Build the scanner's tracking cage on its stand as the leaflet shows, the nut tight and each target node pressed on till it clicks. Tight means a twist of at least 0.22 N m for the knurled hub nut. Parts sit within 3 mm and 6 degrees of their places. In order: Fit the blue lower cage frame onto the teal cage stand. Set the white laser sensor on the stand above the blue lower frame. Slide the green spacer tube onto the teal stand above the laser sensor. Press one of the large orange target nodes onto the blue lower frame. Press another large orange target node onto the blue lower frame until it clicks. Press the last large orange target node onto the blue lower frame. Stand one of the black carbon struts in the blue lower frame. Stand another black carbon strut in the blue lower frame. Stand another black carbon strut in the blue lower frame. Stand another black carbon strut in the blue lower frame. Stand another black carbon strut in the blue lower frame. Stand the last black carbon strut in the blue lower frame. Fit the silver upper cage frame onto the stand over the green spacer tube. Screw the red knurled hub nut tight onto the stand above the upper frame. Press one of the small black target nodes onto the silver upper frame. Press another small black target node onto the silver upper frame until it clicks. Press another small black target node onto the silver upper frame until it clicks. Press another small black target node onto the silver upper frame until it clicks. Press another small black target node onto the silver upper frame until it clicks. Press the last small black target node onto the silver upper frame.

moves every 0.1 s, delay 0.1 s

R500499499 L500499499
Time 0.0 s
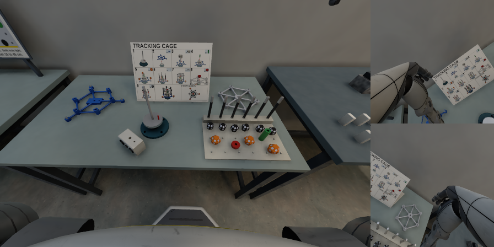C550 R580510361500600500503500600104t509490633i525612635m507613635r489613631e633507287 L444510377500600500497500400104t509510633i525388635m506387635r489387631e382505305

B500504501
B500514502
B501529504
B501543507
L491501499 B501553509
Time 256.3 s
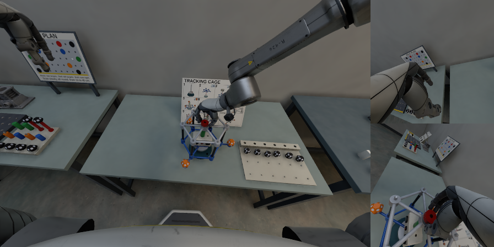C550 R525615348500600500419500559035t514525634i525577635m507577635r489544571e590494314 L401544347500600500546500411035t513484634i516413636m507453580r489457571e354515259

Rt501504500i500496500m500496500
Rt500499500i500501500m500496500
Rt500501500i501500500m500501500
Rt501517495i499492498m500494497r500500498
Rt504534488i498484495m499486494r500500497
Rt503532489r500500497
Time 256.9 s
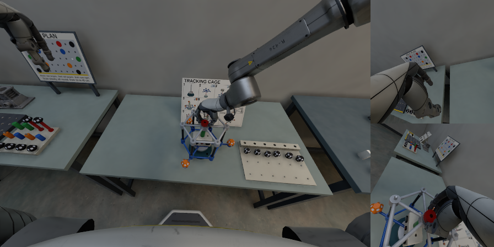C550 R525615348500600500419500559028t515529634i526574635m507573634r489544570e590494314 L401544347500600500546500411035t513484634i516413636m507453580r489457571e354515259

R500499498500506500500t503531489i498484496m499486495r500500497
R499500497500518500500t503531488m500486495r500500497
R500500497500531500500t503535486i498483495m500485494r500500497e543545505
R501499498500542501500t504539483i498482494m500484494r500500497
R499499498501549500500t505542481i497478493m499481492r500501497e495528517
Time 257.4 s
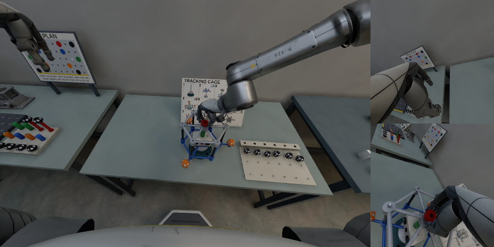C550 R524615348500600499448500585027t515530634i526573635m507573634r489544565e603508315 L401544347500600500546500411035t513484634i516413636m507453580r489457571e353515258

R499499498501551500500t505542480i497478492r500501497
R499499499501551500500t505541480m499480491r500501497e461513523
R499499499501551500500t504542480r500501498
R499499500500551499500t504542481
R499499500500551499500t504542481m499481492r500502499
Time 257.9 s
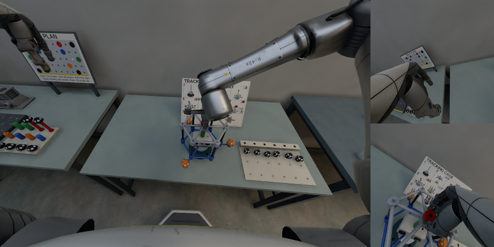C550 R524615348499600500535500594027t515530634i526573635m507572634r489545561e587516326 L401544347500600500546500411035t513484634i516413636m507453580r489457571e354515259

R500499500500551499500t504542481e462516514
R500499500500551499500t504542480
R500499500500552499500t504542480
R500499500500552499500t504542480
R501499500500551500500t504542480e482511505
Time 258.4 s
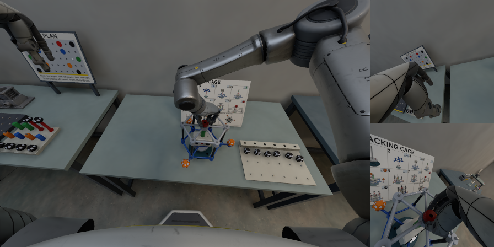C550 R524615348500600500596500530027t515530634i526573635m507573635r489547560e573525331 L401544347500600500546500411035t513484634i516413636m507453580r489457571e355515259

R501499500501551500500t504542480m498480491e486507503
R501499502501548499500t504542480m499482492
R502499502500540500500t504542480
R502499499500528500500t504541481
Rt504541481m499479491
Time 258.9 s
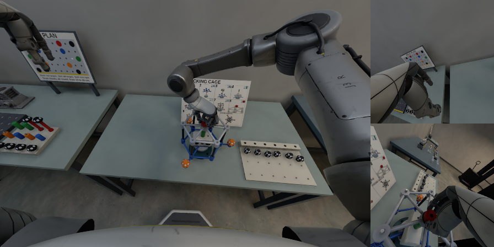C550 R524615348501600500591499459026t515530634i528571635m507573635r489547560e571530332 L401544347500600500546500411035t513484634i516413636m507453580r489457571e355515258

R502499498500505500500t504542480i495480493
Rt504542480
Rt504542480
Rt502523493i497490497m500489496
Rt500499500i501500500m500499500
Rm500501500
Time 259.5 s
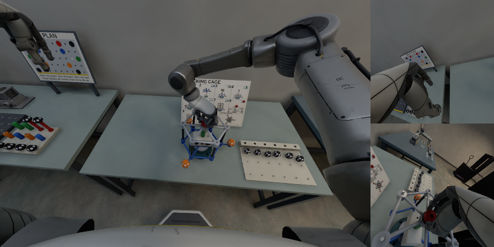C550 R524615348501600499590499456028t515528634i528572635m507573635r489547560e571530332 L401544347500600500546500411035t513484634i516413636m507453580r489457571e355515258

Ri500501500
Rt500501500i499501500m500501500
Ri499502500m500501500
Rt500497499i500505500m500505500r500500501
Rt499492499i499509500m500508500r500498505
Rt498490499i499509500m500509500r500499505
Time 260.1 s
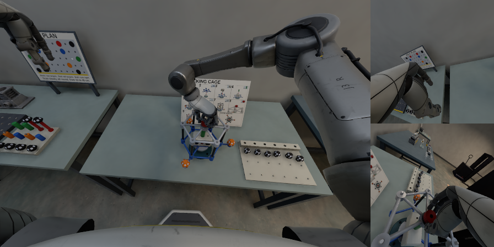C550 R524615348501600500589499455036t514525634i528577635m507577635r489547561e571530333 L401544347500600500546500411035t513484634i516413636m507453580r489457571e354515258

Rt499494500i498505500r500499506
Rm500502500r500499505
Rt500501501m500499501r500498505
hold
Rm500499500r500499502
